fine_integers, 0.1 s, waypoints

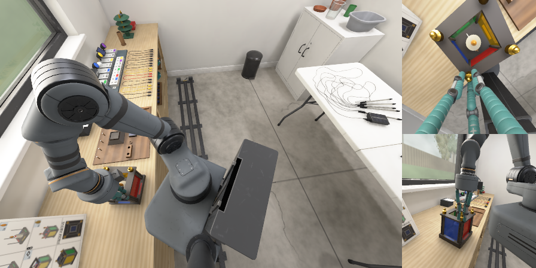R 313 155 174, -1 1 -100, 54 -84 -2, 20. Base. Camera -31 107 838, 23 -48 -85, -90 -43 0
31335,15457,17370,-30037,-8733,165,2031,0,0,0

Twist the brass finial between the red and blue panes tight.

31301,15421,17424,-30266,-8234,138,13,-7,-2,0
